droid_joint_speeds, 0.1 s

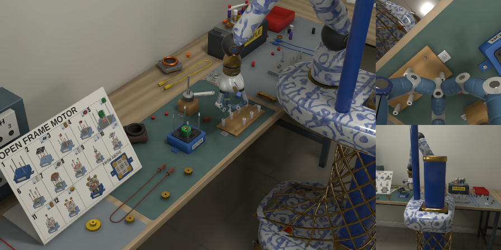R joints -69 28 -17 124 17 30 19, 279 307 109, 0 1 -100, 94 34 0, 7, tips 0 -12 132, 10 6 132, -9 5 132. Torso joints 581. Base. Camera -583 1631 1257, 49 -62 -61, -78 -62 0

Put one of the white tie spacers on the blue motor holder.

[0.07, 0.21, -0.11, -0.84, -0.10, 0.69, 0.16, 1.00, 0.000, 0.000, 0.000, 0.000, 0.000, 0.000, 0.000, 0.000, 0.000, 0.001, 0.000, 0.000, 0.00]
